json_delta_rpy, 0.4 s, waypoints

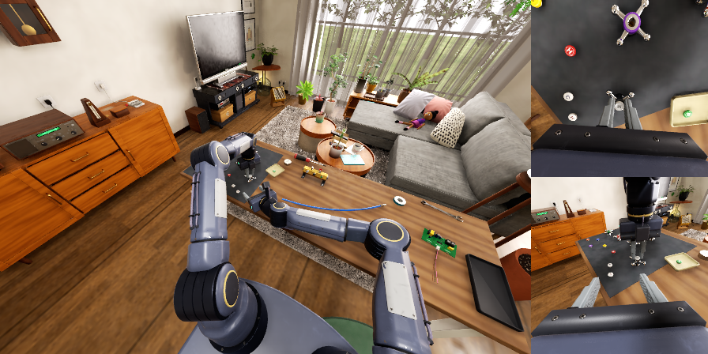R 459 365 108, 45 80 -41, 87 -49 0, 72. L 598 479 40, 0 0 -100, 87 -49 0, 17. Camera 44 73 736, 60 33 -72, 50 -87 2

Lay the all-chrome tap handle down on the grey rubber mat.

{"right": {"position": {"x": 0.1, "y": 0.2, "z": -0.3}, "rotation": {"roll": -0.1, "pitch": 0.1, "yaw": 0.1}}, "left": {"position": {"x": -0.4, "y": -0.2, "z": -1.1}, "rotation": {"roll": 0.0, "pitch": 0.1, "yaw": 0.0}, "grip": 0.29}}
